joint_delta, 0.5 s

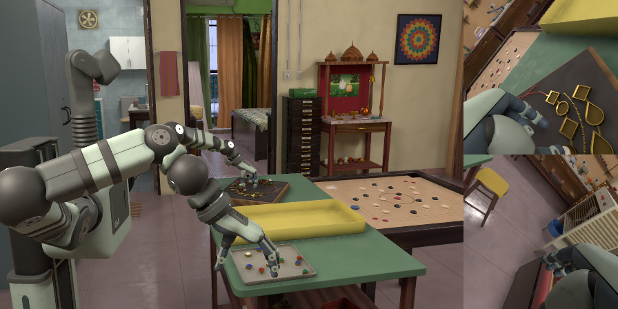R joints 163 61 42 105 70 -12 -51, 478 -363 235, 0 1 -100, 100 0 0, 81, tips 13 -10 103, 18 89 104, 3 90 105, -11 90 102. L joints 136 61 -14 52 -11 -42 -48, 484 652 62, 2 -7 -100, -100 -8 -2, 14, tips 12 -20 104, 13 -57 106, 5 -37 62, -9 -34 55. Torso joints 622. Base. Camera 487 -1018 595, -5 97 -23, 100 5 -1

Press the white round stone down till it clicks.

R494493501495496498502500 L468508520491494506500497t501497501i500500499m500500500r500500500 T499 B500500500
